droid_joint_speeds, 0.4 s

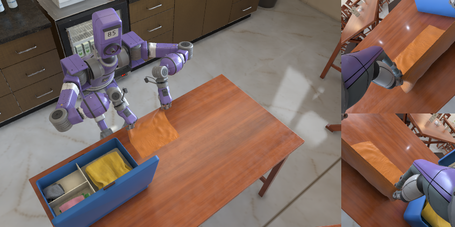R joints 122 46 -75 131 67 -90 69, 459 -85 117, -11 -2 -99, 97 23 -11, 0, tips 14 41 125, 23 50 126, 3 48 126, -13 47 122. L joints 126 58 -79 133 70 -83 61, 461 139 118, -10 2 -99, -96 25 10, 0, tips 13 -41 124, 22 -49 125, 4 -48 126, -13 -47 122. Torso joints 266. Base. Camera 1401 -590 1486, -49 41 -77, 61 79 3

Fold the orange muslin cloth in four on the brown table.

[-0.02, -0.05, 0.01, -0.30, -0.04, 0.09, -0.24, 1.00, 0.000, 0.000, 0.000, 0.000, 0.000, 0.000, 0.000, 0.000, 0.000, 0.000, 0.000, 0.000, -0.02, -0.15, 0.01, -0.33, -0.02, 0.05, -0.18, 1.00, 0.000, 0.000, 0.000, 0.000, 0.000, 0.000, 0.000, 0.000, 0.000, 0.000, 0.000, 0.000, 0.000, 0.000, 0.000, 0.000]
